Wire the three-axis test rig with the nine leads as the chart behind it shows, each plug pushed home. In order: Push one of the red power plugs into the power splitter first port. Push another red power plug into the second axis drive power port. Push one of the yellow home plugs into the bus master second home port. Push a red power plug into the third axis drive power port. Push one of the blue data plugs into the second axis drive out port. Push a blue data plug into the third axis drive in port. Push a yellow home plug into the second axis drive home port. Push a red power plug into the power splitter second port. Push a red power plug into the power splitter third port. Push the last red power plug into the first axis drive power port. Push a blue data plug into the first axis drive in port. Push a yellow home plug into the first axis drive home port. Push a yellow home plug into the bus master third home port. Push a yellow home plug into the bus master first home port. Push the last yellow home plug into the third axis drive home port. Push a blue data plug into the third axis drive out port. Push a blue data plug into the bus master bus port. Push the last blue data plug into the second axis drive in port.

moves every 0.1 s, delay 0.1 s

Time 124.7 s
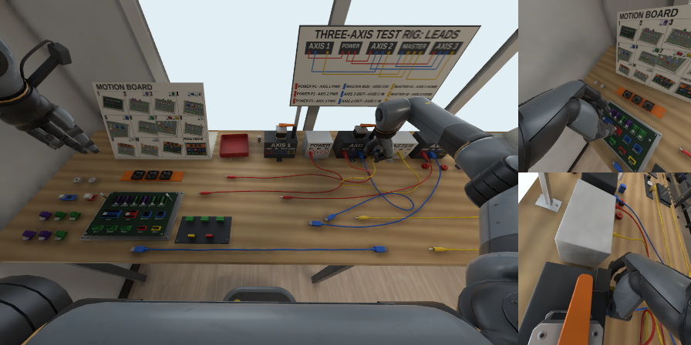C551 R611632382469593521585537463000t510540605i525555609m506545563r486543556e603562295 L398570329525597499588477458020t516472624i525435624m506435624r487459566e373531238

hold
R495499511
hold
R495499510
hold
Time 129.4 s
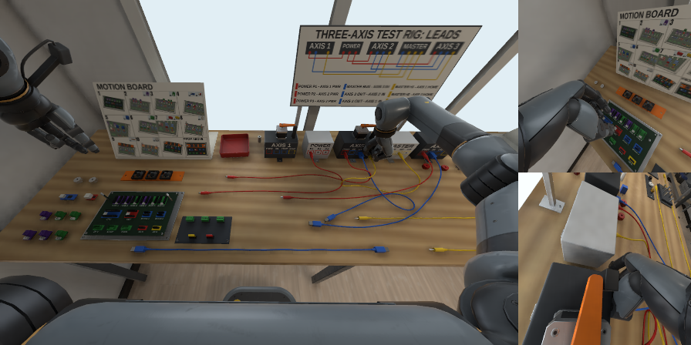C551 R611632383469593521585537463000t510541605i525555609m506545563r486543556e603562295 L398569329525597499588477458020t516472624i525435624m506435624r487459566e373531238

R493499510
R494500510
R495501511 L499502503
R496502511 L498502503
R498501511
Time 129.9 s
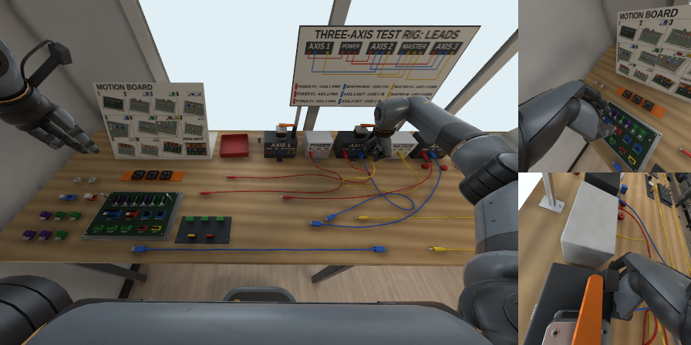C551 R611632384469593522585537463000t510541605i525555609m506545563r486543556e603562296 L398570329525597500588477458020t516472624i525435624m506435624r487459566e373531238

R499500511
R500498511
R499497511
R498495511
R496495511
R494495511
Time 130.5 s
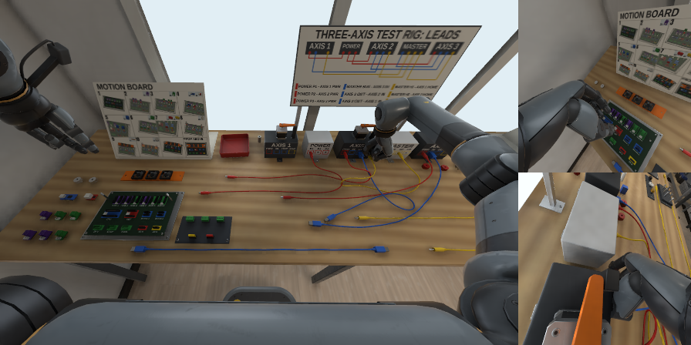C551 R611632383469593521586537463000t510541605i525555609m506545563r486543556e603562295 L397569329525597499588477458020t516472624i525435624m506435624r487459566e373531238

R493497511
R493498511
R495499511
R496499511
hold
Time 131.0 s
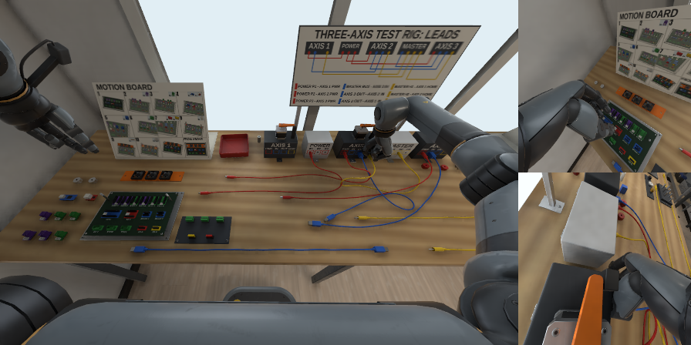C551 R611632383469593522585537463000t510541605i525556609m506545563r486543556e603562296 L397569329525597500588477458020t516472624i525435624m506435624r487459566e373531238

hold
R496499507
R496499504
R496499503
hold
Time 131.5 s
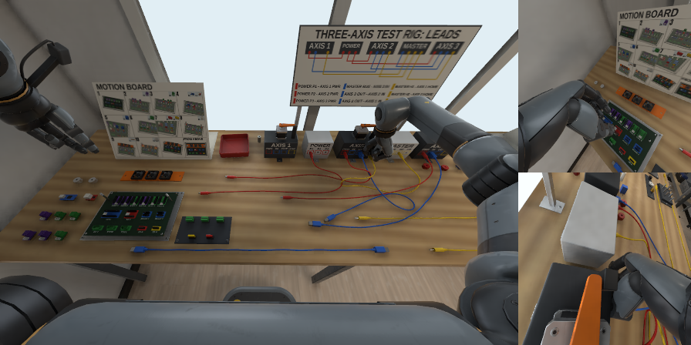C551 R611632382469593522585537463000t510541605i525555609m506545563r486543556e604562293 L397570328525597499588477458020t516472624i525435624m506435624r487459566e372531237

R496499505 L500501502
R496499507
R496499508
R496499509
R496499510
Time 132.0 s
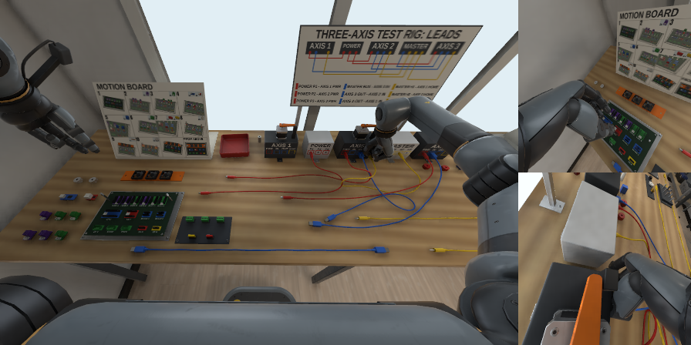C551 R611632383469593522585537463000t510541605i525555609m506545563r486543556e603562295 L398570329525597499588477458020t516472624i525435624m506435624r487459566e373531238

R496499511
R494499511
R493499510 L500501503
R493501510
R494503511 L498501503
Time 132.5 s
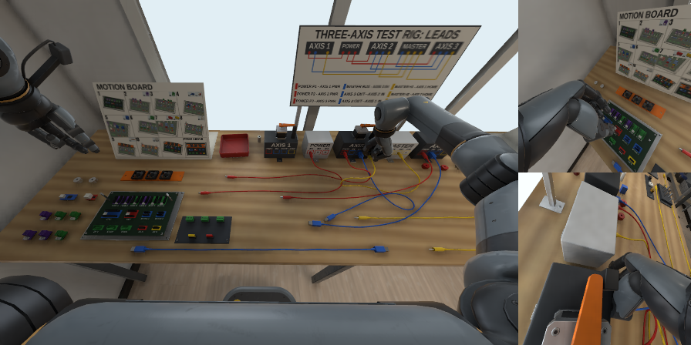C551 R611632383470593522585537463000t510541605i525556609m506545563r486543556e603562295 L398569329525597499588477458020t516472624i525435624m506435624r487459566e372531238

R496503511
R498502511
R499501511
R500499511
R499497511 L501502504
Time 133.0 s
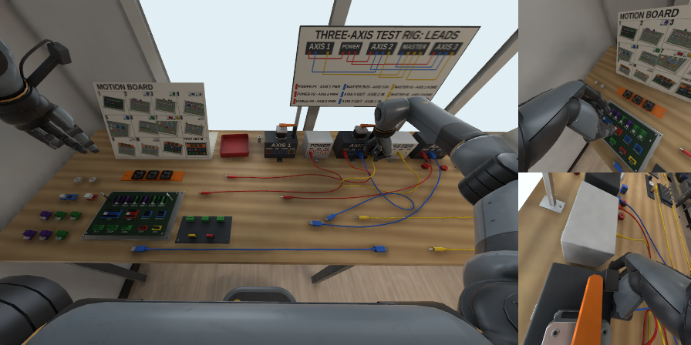C551 R611632383469593522585537463000t510541605i525555609m506545563r486543556e603562296 L398569329525597500588477458020t516472624i525435624m506435624r487459566e373531238

R498495511
R496495511
R494496511
R492497511
R492499511
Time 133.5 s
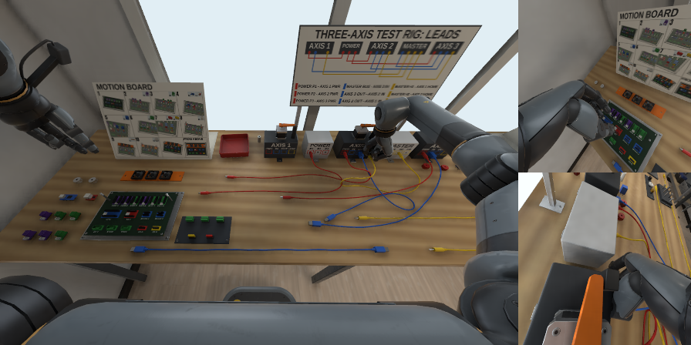C551 R611632383470593522585537463000t510541605i525556609m506545563r486543556e603562295 L398569328525597499588477458020t516472624i525435624m506435624r487459566e372531238

R494499511
R496499511
hold
hold
hold
R497499507
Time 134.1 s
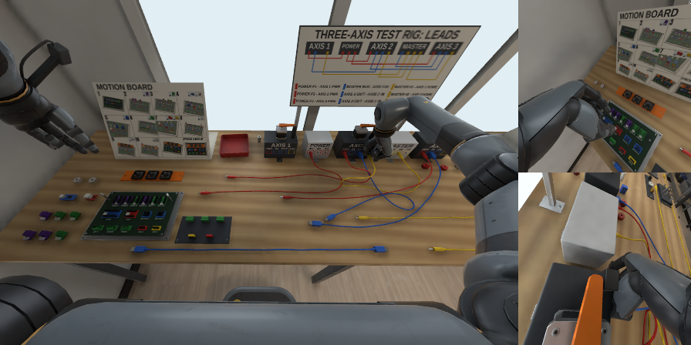C551 R611632383469593522585537463000t510541605i525556609m506545563r486543556e603562296 L398569329525597500588477458020t516472624i525435624m506435624r487459566e373531238

R498499504
R499499501
R500499498
R501499494 L500500502
R500499492
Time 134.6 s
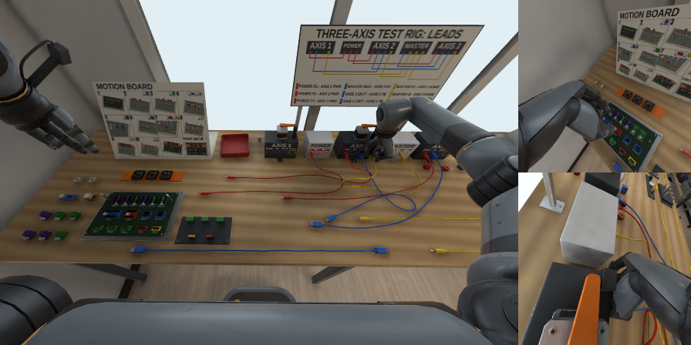C551 R612632381469593522586537464000t511540606i525555609m506545563r486543556e606561292 L398570328525597499588477458020t516472624i525435624m506435624r487459566e373531237

R501499492 L501500500
R501498493 L501500499
R500498496500500500500
Rt507512494i499486491 L500500501
Rt506507496i499490494m500500499r500501499 L500500501
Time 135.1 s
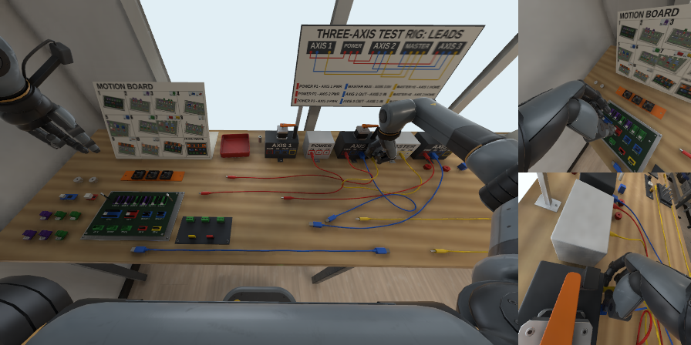C551 R612631378469593522586537464000t511540606i525555609m506545563r486543556e608561290 L398570329525597499588477458020t516472624i525435624m506435624r487459566e373531238

R500501501t506506497i499492495
hold
R499499500r500499501 L499500499
R499499501 L499500499
L499500499
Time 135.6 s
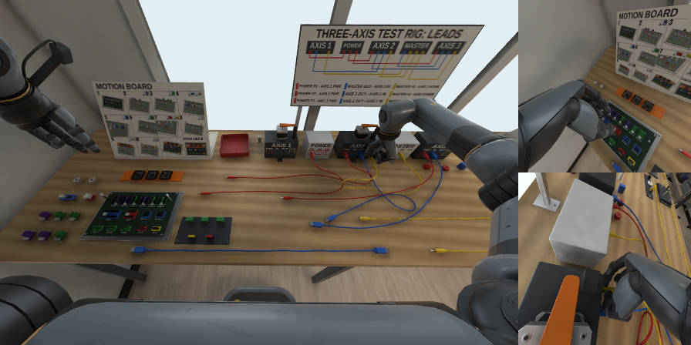C551 R612632379469593522586537464000t512538606i525555609m506545562r486543556e607561290 L398570329525597499588477458020t516472624i525435624m506435624r487459566e373531237

hold
hold
R499500490t505505498i499493496m500500501
R499500480t505504498i499494497
R500498473i500495497
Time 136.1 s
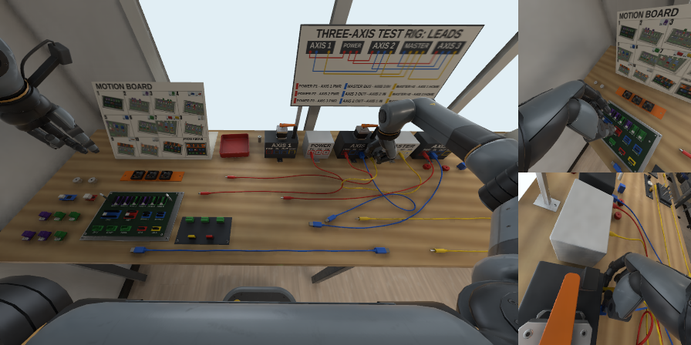C551 R612632376469593522586537464000t512538606i525555609m506545563r486543556e610560286 L398570328525597499588477458020t516472624i525435624m506435624r487459566e373531237

R500495470t505505498
R500492467t504507497i499494496
R500490467i500493496
R500490470t504508496
R500492476t504509496i500492495
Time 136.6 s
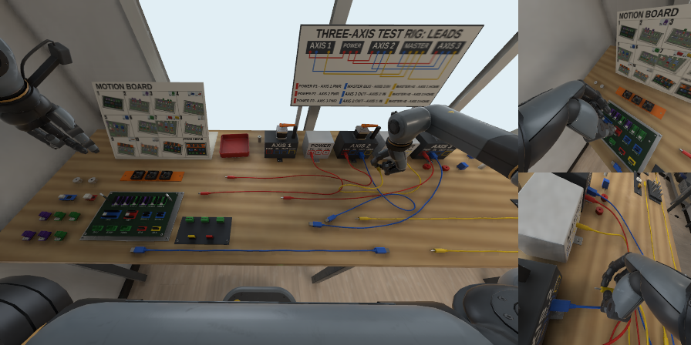C551 R611628360469593522586537464000t513537607i525555609m506545563r486543556e619553272 L398570328525597499588477458020t516472624i525435624m506435624r487459566e373531237

R500495484
R500497490499501500500t503507497i499493496
R500499495t503504498i500496497
Rt504503499i500497498
hold
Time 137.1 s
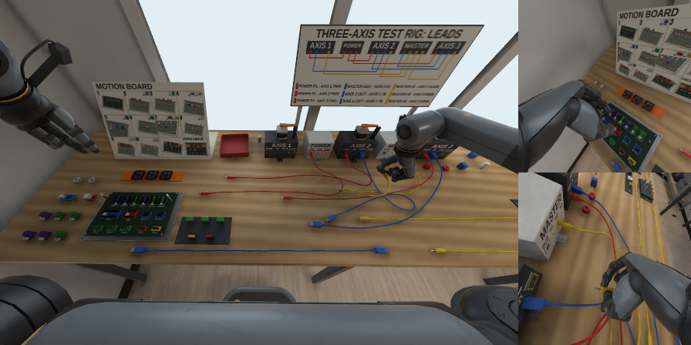C551 R611626353470593522585537463000t513537606i525555609m506545563r486543556e621550268 L398570328525597499588477458020t516472624i525435624m506435624r487459566e373531237

Rt503503499
Rm500500501
hold
hold
R504500502500499496500
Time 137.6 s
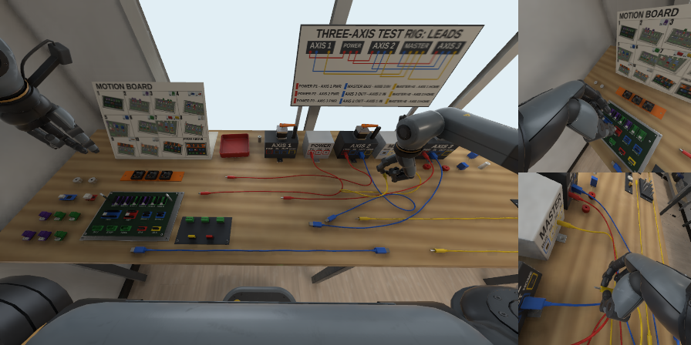C551 R611626353470593522585537463000t514537607i525556610m506545564r486543556e621550268 L398570328525597499588477458020t516472624i525435624m506435624r487459566e373531237

R509500505501499491500
R514501508502499486500
R517502509503498483500
R517502509503498483500t502504498i500496498r500500501
R515502508502499485500t502505497i500495497
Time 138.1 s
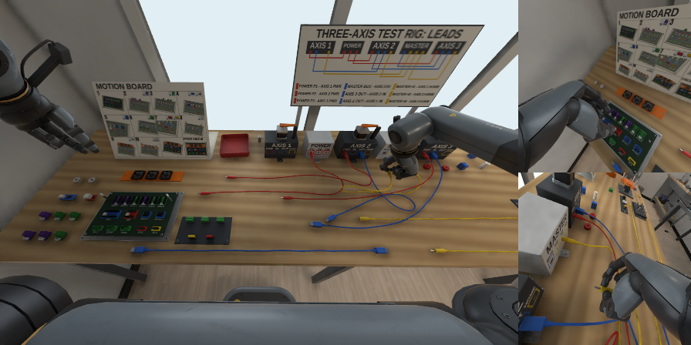C551 R619627357492597525593516467000t514537607i525556610m506545564r486543557e619551271 L398570328525597499588477458020t516472624i525435624m506435624r487459566e373531237

R511502505501499489500t501506497i499494497
R506501503501499493500t502504499i500496498m500500499r500500499
R503501501
Rm500499500
Rr500500501
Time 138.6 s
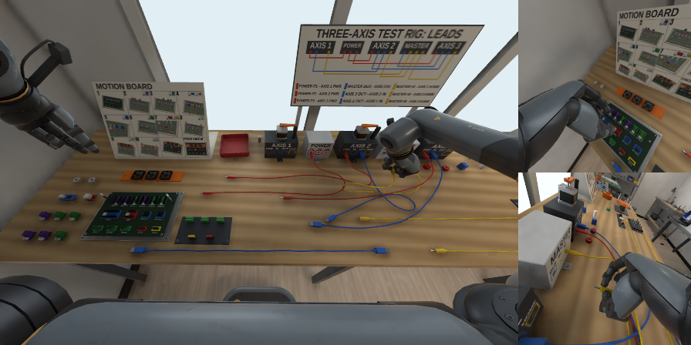C551 R623628359503597526594506468000t515536607i525556610m506545563r486543556e618552273 L398570328525597499588477458020t516472624i525435624m506435624r487459566e373531237

hold
hold
R500505501
R500512502
R500520503
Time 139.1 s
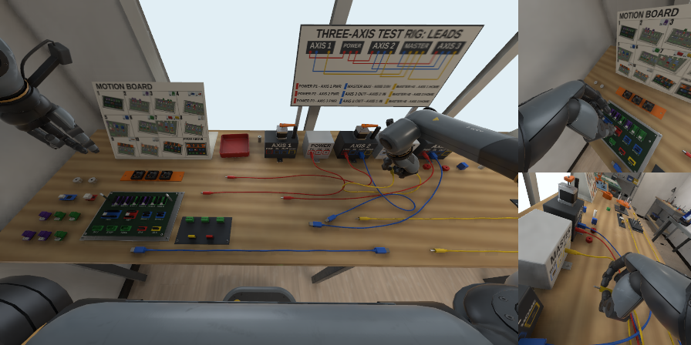C551 R623630359503597526594506468000t515536607i525556610m506544564r486543557e618554274 L398570328525597499588477458020t516472624i525435624m506435624r487459566e373531237

R500525503
R500522502t501505498i500495497
R500515501t501504498
R500507500
hold
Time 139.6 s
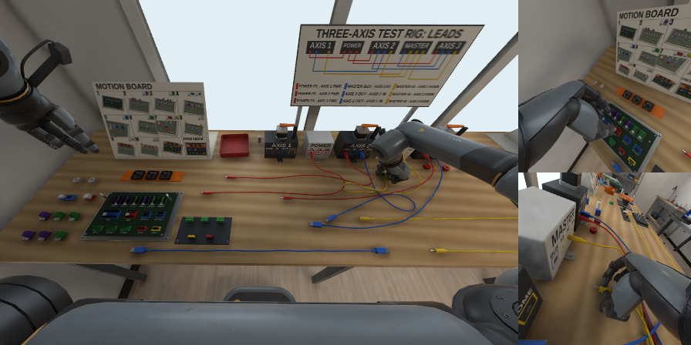C551 R623640360503597526594506468000t515536607i525556610m506544564r486543557e616558277 L398570328525597499588477458020t516472624i525435624m506435624r487459566e373531237

hold
hold
R500502500t501503499i500497498
R500504500t500501500i500499500
Rt500499500i500501500
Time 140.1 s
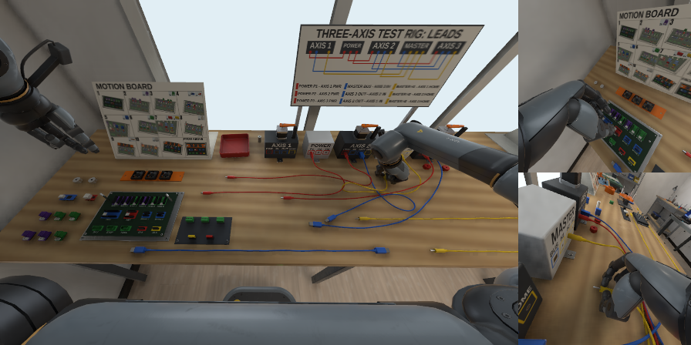C551 R623640360503597526594506468000t515536607i525556610m506544564r486543557e616559277 L398570328525597499588477458020t516472624i525435624m506435624r487459566e373531237

Rt500498500i500502500
Rt500497500i500502500
Rt500497500i500503500
Rt501493500i501507500m500500502r500499502
Rt501490502i501510500m500500506r500499505
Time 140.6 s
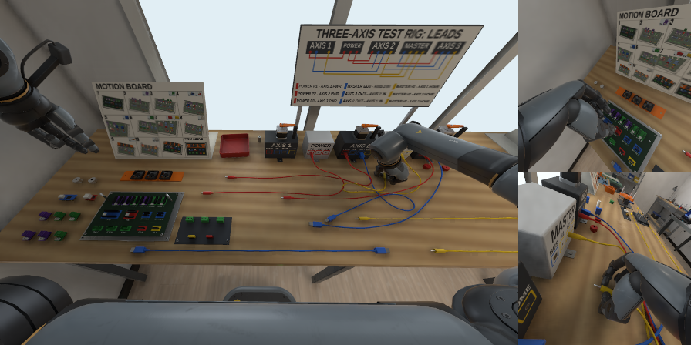C551 R623641360503597526594506468004t515532607i525560610m506544564r486543558e616559277 L398570328525597499588477458020t516472624i525435624m506435624r487459566e373531237

Rt502493500i501510499m500499507r500499505
Rt502498500m500499507r500499505
Ri500502499m500500505r500499504
Rt501503499i500497499r500499504
Rt501506498i500492498m500500499r500499500
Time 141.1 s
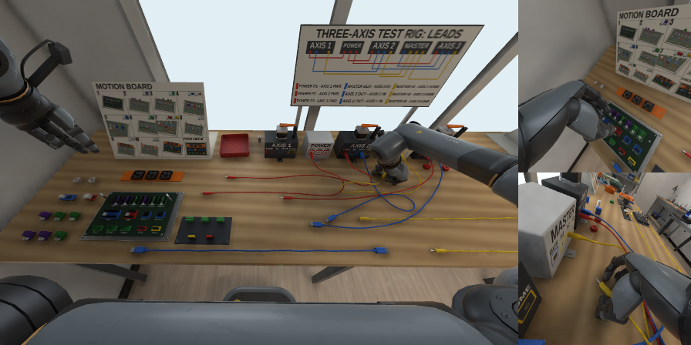C551 R623641360503597526594506468013t517527607i526568608m506544573r487541565e616559277 L398570328525597499588477458020t516472624i525435624m506435624r487459566e373531237

R500500500500501500500t501509497i499490497m500500497r500500497
R500499499500507499500t500498501i500501501m500500502r500500501
R499499499500514499500t499496502i500503502m500500503
R498500499500516500500
R499500499500517500500
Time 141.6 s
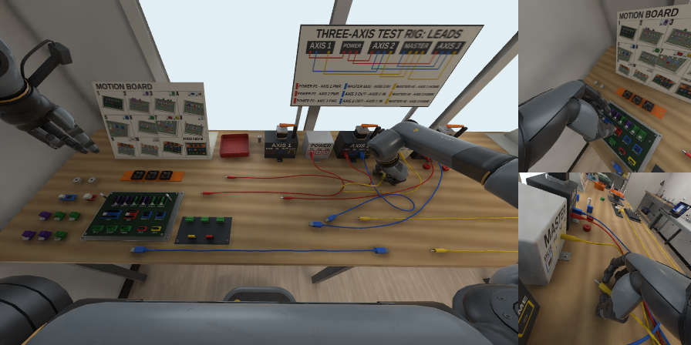C551 R623641360508597525588505453010t517528608i526565609m506544575r487540566e614561280 L398570328525597499588477458020t516472624i525435624m506435624r487459566e373531237

R499499499500517500500
R499499499500517500500
R499500499500517500500
R499500499500517500500
R499500499500517500500
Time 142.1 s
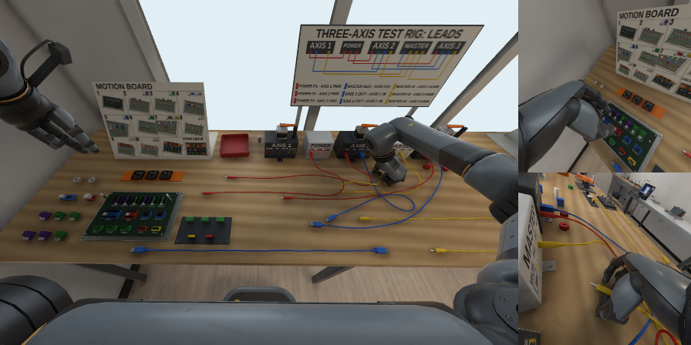C551 R623640359515597521568506427011t517527608i526565609m506544575r487540567e610564286 L398570328525597499588477458020t516472624i525435624m506435624r487459566e373531237

R499500499500517500500
R499501499500516500500
R499501499500515499500
R500500499500510499500
hold
